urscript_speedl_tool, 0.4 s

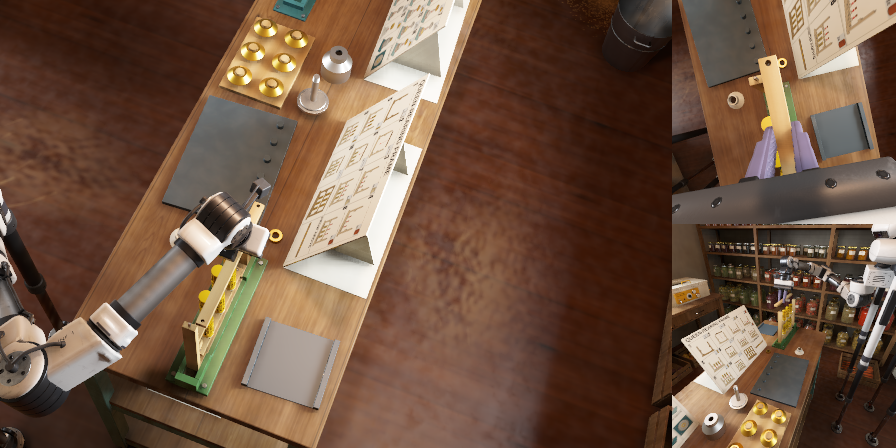R -16 1318 675, 11 94 31, 94 0 -34, 19. Base. Camera 2404, 10 87 48, 99 -12 0

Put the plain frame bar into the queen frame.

speedl(in_tool([-0.010, -0.041, 0.004, 0.00, -0.03, 0.00]), a=5)
rq_move(231)
set_base([0.000, 0.000, 0.000])
